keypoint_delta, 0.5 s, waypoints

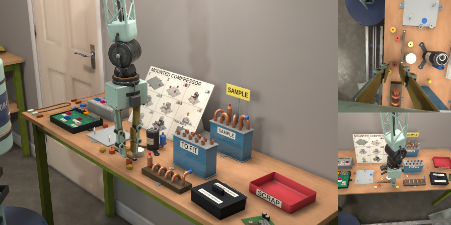R -142 692 1484, 0 100 0, 80 0 61, 35. Base. Camera 1458, 0 35 94, 100 0 0

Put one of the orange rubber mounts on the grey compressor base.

R501526499503500502496500497
